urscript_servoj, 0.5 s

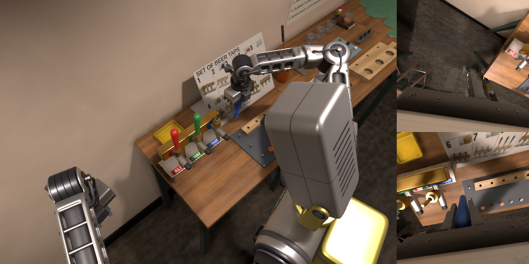R joints 127 60 -123 107 -73 85 -125, 415 -294 228, 0 0 -100, -24 -97 0, 26. L joints 136 49 -121 84 -63 99 -151, 460 315 354, 0 0 -100, 0 -100 0, 26. Torso joints 472. Base. Camera 119 333 1052, 35 -45 -82, -81 -59 -3
servoj([2.2108, 1.0442, -2.1445, 1.8747, -1.2777, 1.4814, -2.1751]) # right
rq_move(195) # right
servoj([2.3651, 0.8587, -2.1091, 1.4623, -1.0951, 1.7234, -2.6392]) # left
rq_move(194) # left
set_torso([0.472])
set_base([0.000, 0.000, 0.0000])

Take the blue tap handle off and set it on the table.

servoj([1.9180, 1.1756, -2.1281, 1.9485, -1.5319, 1.3063, -2.1703]) # right
rq_move(255) # right
servoj([2.3639, 0.8600, -2.1098, 1.4648, -1.0963, 1.7213, -2.6384]) # left
set_torso([0.473])
set_base([0.000, 0.000, 0.0003])
